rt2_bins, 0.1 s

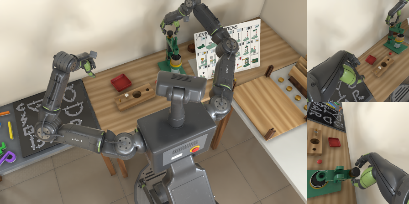R 605 -265 285, 1 1 -100, 57 82 1, 44, tips 14 17 124, 24 76 125, 6 76 125, -10 41 66, -21 39 59. L 399 225 412, -6 -25 -97, -96 26 -1, 35, tips 16 -21 125, 21 -72 125, 5 -72 125, -13 -72 122, -27 -75 109. Base. Camera -429 274 1309, 52 -21 -83, -41 -91 -3

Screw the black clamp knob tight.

0 128 129 128 128 128 132 138 128 128 128 128 128 128 128 128 128 128 128 128 128 128 128 128 129 128 128 128 128 160 128 128 128 128 128 128 128 128 128 128 128 128 128 128 128 128 128 128
